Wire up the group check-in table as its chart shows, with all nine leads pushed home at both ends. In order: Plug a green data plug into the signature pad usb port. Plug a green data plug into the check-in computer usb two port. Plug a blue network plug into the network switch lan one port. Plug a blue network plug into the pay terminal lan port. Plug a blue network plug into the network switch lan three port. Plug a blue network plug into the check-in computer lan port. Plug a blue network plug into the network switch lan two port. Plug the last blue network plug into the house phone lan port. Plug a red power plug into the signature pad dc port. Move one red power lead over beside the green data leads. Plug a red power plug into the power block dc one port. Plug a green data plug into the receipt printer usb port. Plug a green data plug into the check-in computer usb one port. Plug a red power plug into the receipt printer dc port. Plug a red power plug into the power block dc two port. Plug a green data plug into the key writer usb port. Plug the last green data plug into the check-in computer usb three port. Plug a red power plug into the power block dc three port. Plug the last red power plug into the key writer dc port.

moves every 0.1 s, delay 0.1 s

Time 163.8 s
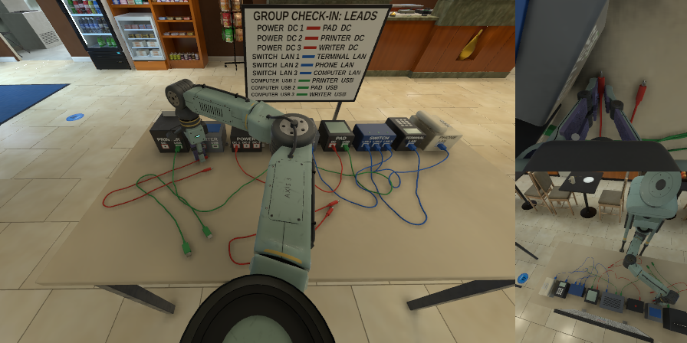C546 R444618383500600500553500415010e518562331 E500546

hold
R500484500501500499500
R497468499502498498500
R482464493501486498500
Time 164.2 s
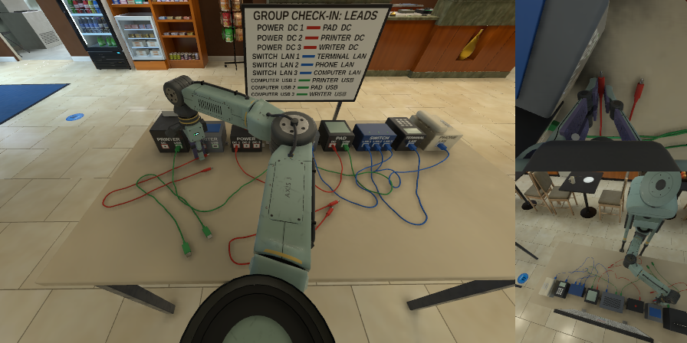C546 R444612383501600501554501416009e517558331 E500546

R465472487500472499500
R453485483500463499500e466495503
R449495481500459500500e463498503
R448501482500458500500e461502502
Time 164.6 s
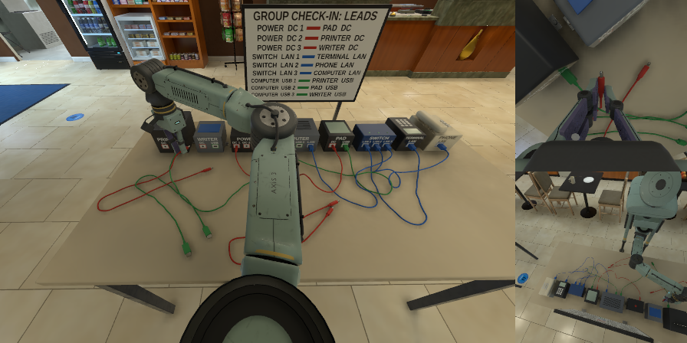C546 R428604377502600502585500447009e507556332 E500546

R451504486500461500500e462505500
R461513501500470501500
R476520518500481501500
R489518525500491501500
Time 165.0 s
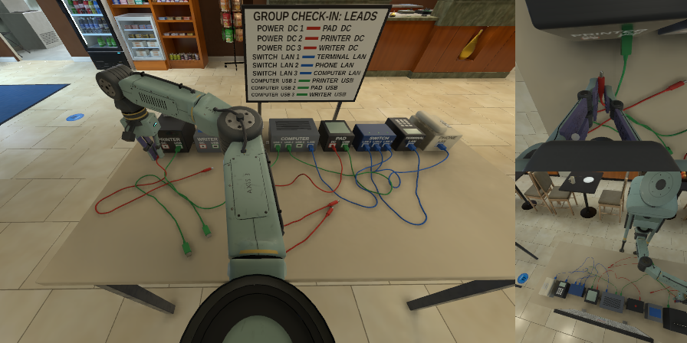C546 R408609377500600502600500499009e486560332 E500546

R497509522
R501503513
R501501505501500500500
hold
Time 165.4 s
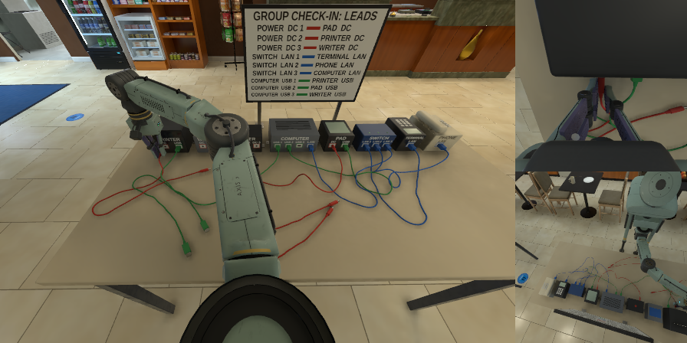C546 R407611383500600502600500501009e482562332 E500546

hold
hold
R501499502
R500499505
R500500505
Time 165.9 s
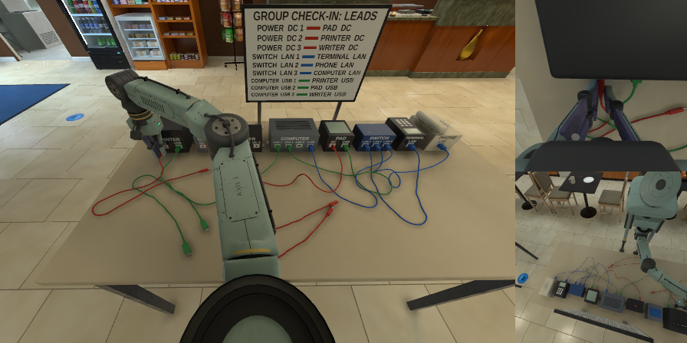C546 R408611383500600502600500501009e482562332 E500546

R500501505501499500500
R500500505
R500500505500500500500
R500500505
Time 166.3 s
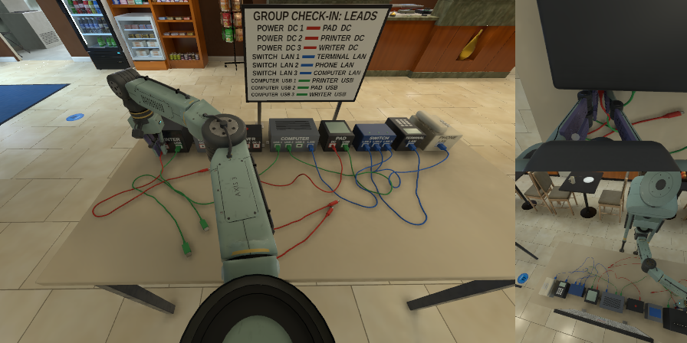C546 R408611385500600503600500502009e481562332 E500546

R500500506
R500500507
R500500508
R500500509
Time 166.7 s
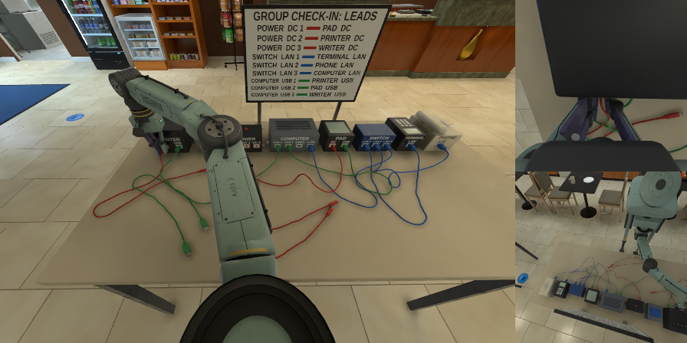C546 R407611387500600501600500502009e478563332 E500546

R500500510
hold
hold
R500500503
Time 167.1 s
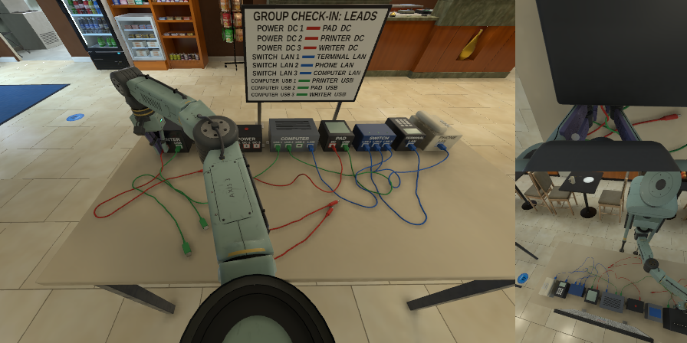C546 R407611388500600501600500502009e477563331 E500546

R500500501
R500500500
hold
hold
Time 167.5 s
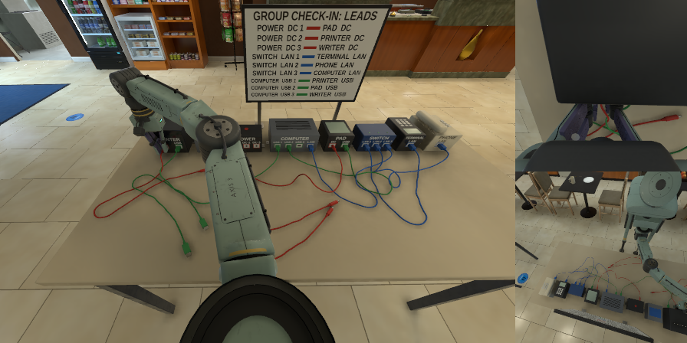C546 R407611388500600502600500502009e478563331 E500546

R500500501500500500521
hold
R500500500
hold
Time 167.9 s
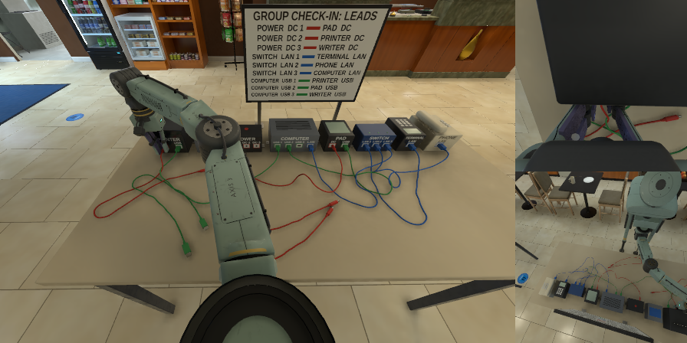C546 R408611388500600502600500502018e478563331 E500546

hold
hold
R500495496
R501484488498500500500e506488499
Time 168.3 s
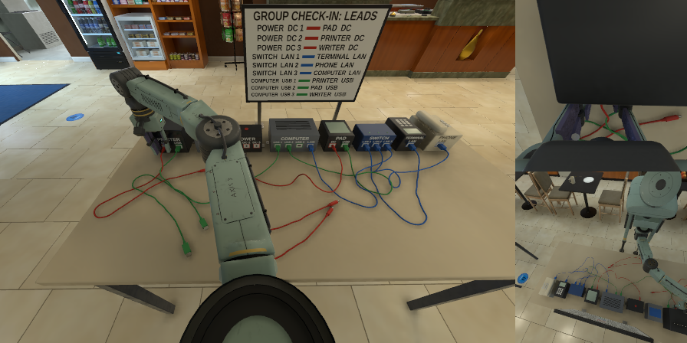C546 R408611388500600502600500502031e478563331 E500546

R506478479498505500500
R518485470499516500500
R531496469499526500500
R541501479499535500500e552495502
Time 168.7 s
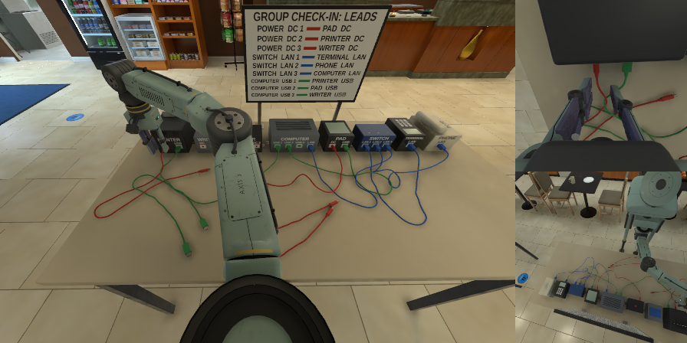C546 R413605377500600501599500486031e493558333 E500546

R545502486499541501500e550494499
R547503489499542501500e551495495
R545503490498541500500e547496492
R542503491498538500500e541496491
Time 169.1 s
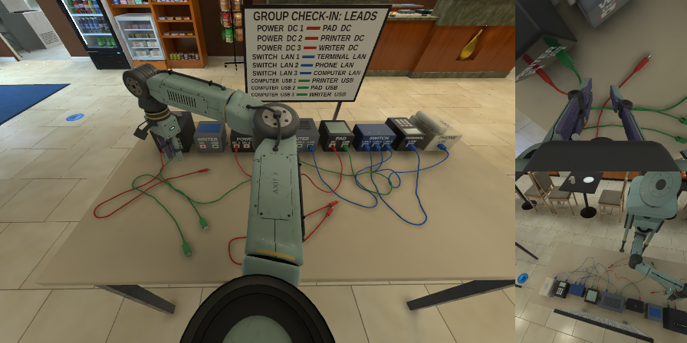C546 R430605371499600501578501438031e511556331 E500546

R536503492499532500500e533496491
R528502494499525500500e527497491
R518502496499517500500
R508501498
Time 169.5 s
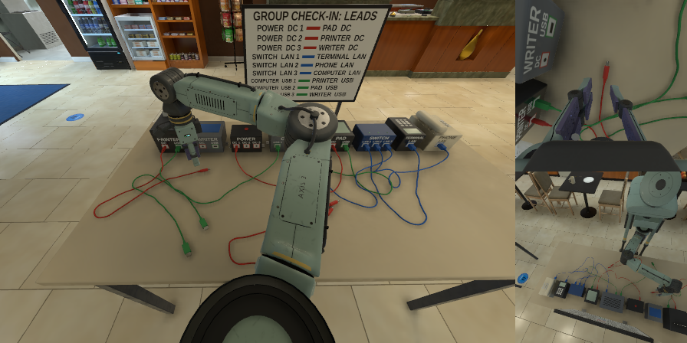C546 R446606368499600501540501408031e526554327 E500546

hold
hold
hold
R499514499500502499500
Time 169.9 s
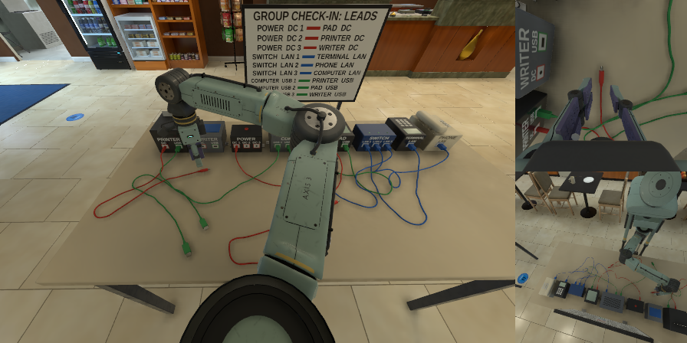C546 R448606367500600500533500406031e528554326 E500546

R498528498500503500500
R498530499500502500500
R500521500
R500512500
